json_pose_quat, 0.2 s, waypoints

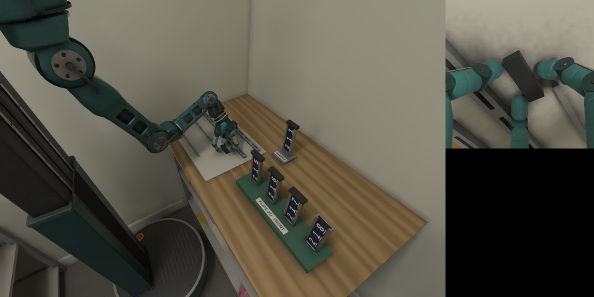R 495 60 873, 0 0 -100, -54 84 0, 41, tips 0 -28 153, 25 14 152, -25 14 153. Base. Camera 191 -587 1551, 29 66 -69, 89 -45 -5
{"arm": {"position": [0.495, 0.060, 0.873], "rotation": [0.002, -0.279, 0.960, 0.000], "gripper": 0.041, "thumb": [0.000, -0.028, 0.153], "index": [0.025, 0.014, 0.152], "middle": [-0.025, 0.014, 0.153]}, "base": [0.000, 0.000, 0.000]}

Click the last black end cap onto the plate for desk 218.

{"arm": {"position": [0.495, 0.060, 0.871], "rotation": [0.000, -0.281, 0.960, 0.000], "gripper": 0.012, "thumb": [0.000, -0.019, 0.152], "index": [0.016, 0.009, 0.152], "middle": [-0.016, 0.009, 0.152]}}
